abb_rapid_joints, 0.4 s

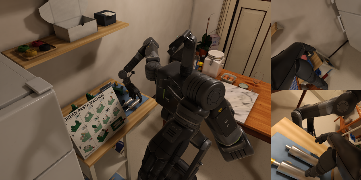R joints 82 133 -124 119 110 -72 -129, -9 -432 81, -1 1 -100, -19 98 1, 91, tips 15 -6 124, 24 99 125, 6 103 125, -9 40 67, -21 39 60. L joints 113 36 -48 63 63 -113 17, 512 323 622, 0 0 -100, -100 0 0, 96, tips 15 12 123, 21 -106 124, 4 -106 125, -13 -107 122, -28 -104 102. Torso joints 362. Base. Camera 746 514 1090, -50 -62 -61, -77 63 -2
T_ROB_R: MoveAbsJ [81.5,133.3,-124.0,119.4,109.9,-71.9,-128.5], vmax, fine, tool0;
T_ROB_R: g_MoveTo 91.2;
T_ROB_R: Set_thumb [15.1,-5.5,124.1];
T_ROB_R: Set_index [23.5,98.6,125.3];
T_ROB_R: Set_middle [6.3,102.7,125.1];
T_ROB_R: Set_ring [-9.4,40.0,66.6];
T_ROB_R: Set_little [-21.3,38.8,60.0];
T_ROB_L: MoveAbsJ [113.4,36.0,-48.1,63.0,62.8,-113.5,17.0], vmax, fine, tool0;
T_ROB_L: g_MoveTo 96.0;
T_ROB_L: Set_thumb [15.0,12.0,123.1];
T_ROB_L: Set_index [21.1,-105.7,124.2];
T_ROB_L: Set_middle [4.0,-106.2,125.3];
T_ROB_L: Set_ring [-12.5,-106.9,121.5];
T_ROB_L: Set_little [-28.1,-104.4,102.2];
Set_torso [362.2];
Set_base [0.0,0.0,0.0];

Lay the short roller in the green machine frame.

T_ROB_R: MoveAbsJ [83.1,131.1,-127.9,117.6,108.8,-69.1,-129.1], vmax, fine, tool0;
T_ROB_R: g_MoveTo 50.7;
T_ROB_R: Set_thumb [15.2,17.9,124.3];
T_ROB_R: Set_index [23.5,78.5,125.5];
T_ROB_R: Set_middle [6.3,82.2,125.1];
T_ROB_R: Set_ring [-9.4,40.0,66.4];
T_ROB_R: Set_little [-21.1,38.8,59.9];
Set_base [0.1,0.1,0.0];
